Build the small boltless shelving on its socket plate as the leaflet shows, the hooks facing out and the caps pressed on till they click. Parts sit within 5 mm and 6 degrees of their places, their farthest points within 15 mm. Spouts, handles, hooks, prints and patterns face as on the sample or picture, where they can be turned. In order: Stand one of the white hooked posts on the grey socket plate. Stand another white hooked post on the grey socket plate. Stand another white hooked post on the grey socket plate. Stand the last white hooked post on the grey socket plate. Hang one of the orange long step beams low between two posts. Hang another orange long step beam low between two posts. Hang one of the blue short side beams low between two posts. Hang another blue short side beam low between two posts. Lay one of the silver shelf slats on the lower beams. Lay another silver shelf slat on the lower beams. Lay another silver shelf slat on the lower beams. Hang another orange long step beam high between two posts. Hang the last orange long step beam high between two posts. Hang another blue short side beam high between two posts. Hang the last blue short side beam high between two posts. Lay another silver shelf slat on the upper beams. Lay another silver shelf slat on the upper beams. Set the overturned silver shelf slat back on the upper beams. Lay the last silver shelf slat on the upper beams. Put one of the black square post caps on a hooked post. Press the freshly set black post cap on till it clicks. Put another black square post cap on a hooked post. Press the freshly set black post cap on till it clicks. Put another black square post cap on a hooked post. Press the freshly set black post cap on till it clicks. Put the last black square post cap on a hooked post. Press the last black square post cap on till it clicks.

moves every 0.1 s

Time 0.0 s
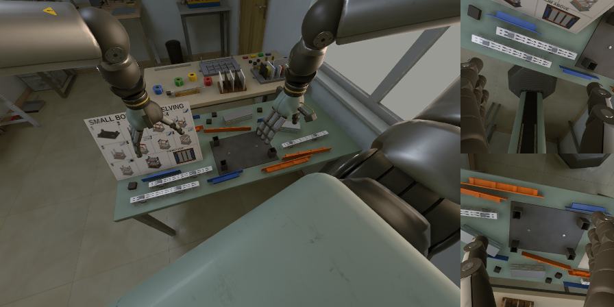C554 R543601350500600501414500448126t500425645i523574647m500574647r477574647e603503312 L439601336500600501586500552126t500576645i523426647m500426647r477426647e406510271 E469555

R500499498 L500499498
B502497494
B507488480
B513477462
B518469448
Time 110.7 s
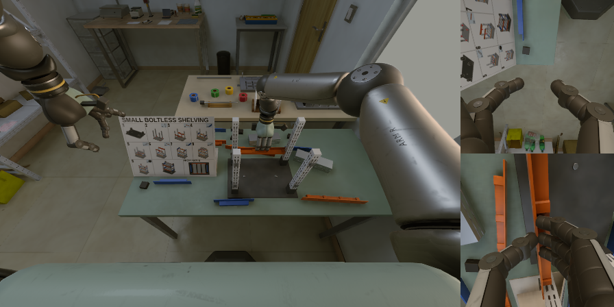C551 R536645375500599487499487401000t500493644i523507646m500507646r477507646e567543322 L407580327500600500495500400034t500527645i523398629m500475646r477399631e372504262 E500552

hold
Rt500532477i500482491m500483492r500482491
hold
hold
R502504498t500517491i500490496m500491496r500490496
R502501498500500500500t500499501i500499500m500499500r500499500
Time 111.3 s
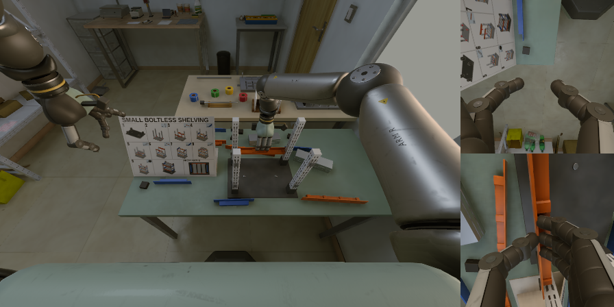C551 R536645375500599487499487401000t500493644i523508646m500508646r477508646e567543322 L407581327500600500495500400034t500527645i523398629m500475646r477399631e372504262 E500552

R501500498i500499500m500499500r500499500
R501499498t500499500i500500499m500500499r500500499
R502494498t500499499i500500499m500500499r500500499
R501488498i500501499m500501499r500501499
R501481499t500496499i500505500m500505500r500505500
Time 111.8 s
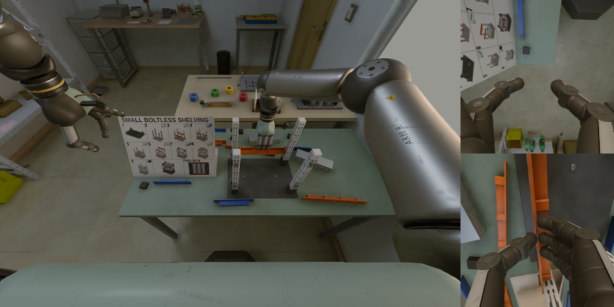C551 R536641374500599487499487401001t500491644i523509646m500509645r477509646e568541321 L406580326500600500495500400034t500527645i523398629m500475646r477399631e372504261 E500552

R501478498t500491500i500509500m500509500r500509500
R502479497t500487501i500511501m500512501r500511501
R503481496m500509501
R504476493m500505501
R505469491501500500500i500503500
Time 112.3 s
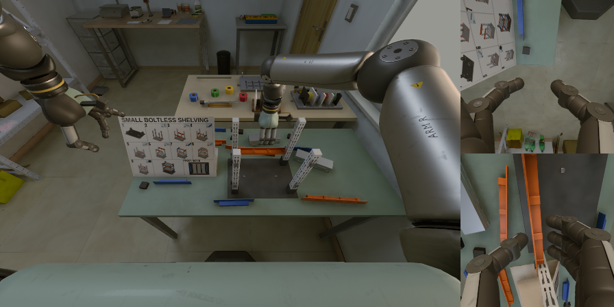C551 R537629373500599488499488401024t500478645i523520647m500521647r477520647e571533319 L406580326500600500495500400034t500527645i523398629m500475646r477399631e372504261 E500552

R505473491
R505480492t500499500r500501500
R509484492500499500500
R515482490500498500500
R524475484500496500500e520477487
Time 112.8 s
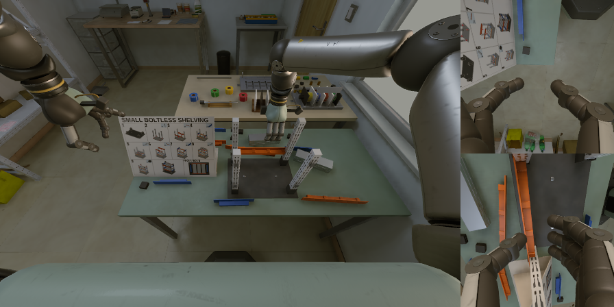C551 R542618368500599489502489401026t500477645i523521647m500521647r477521647e579525315 L406581326500600500495500400034t500527645i523398629m500475646r477399631e372504261 E500552

R532466478500495500500e527470480
R537460474500494500500e532470475
R539458473500493500500e529469471
R540456473500493500500e525466467
R539457473500493500500e523471466
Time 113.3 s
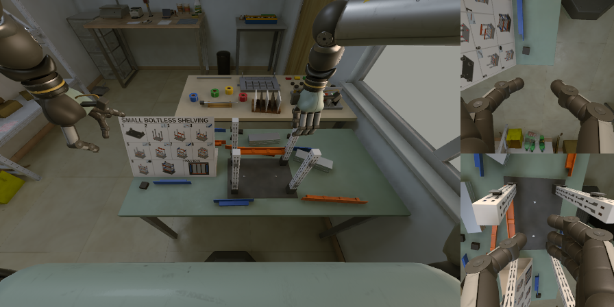C551 R562596355501600490514490401026t500477645i523521647m500521647r477521647e596507300 L406581327500600500495500400034t500527645i523398629m500475646r477399631e371504262 E500552

R537459475500494500500e518473466
R535462477500494500500e512474467
R527470481500495500500e507481475
R519480486499497500500
R513495491
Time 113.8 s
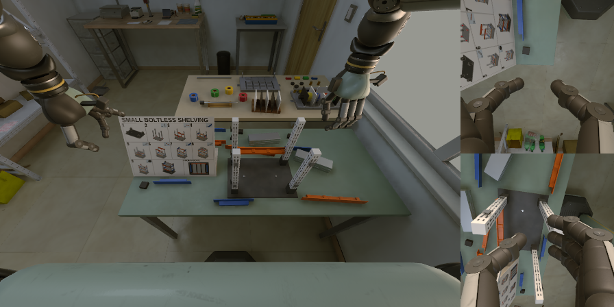C551 R577580346502600491522491403026t500477645i523521647m500521647r477521647e604496284 L406580327500600500495500400034t500527645i523398629m500475646r477399631e372504262 E500552

R511509493500501499500
R514524490500503499500
R519535486500504500500
R524546482500505500500
R527552480500506500500
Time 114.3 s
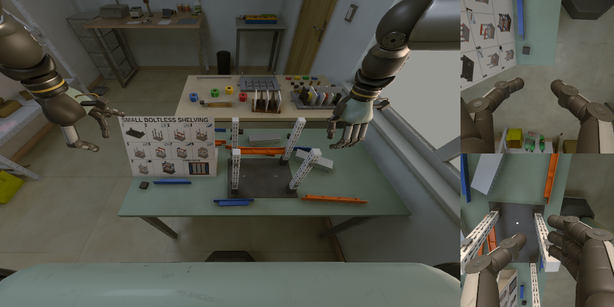C551 R587598339502600490516490402026t500477645i523521647m500521647r477521647e615504281 L406580327500600500495500400034t500527645i523398629m500475646r477399631e372504262 E500552

R528553480501506500500
R527553481501506500500e530538491
R527553480500506500500e530545491
R527553480500506500500e528548488
R527553480501506500500e523547486
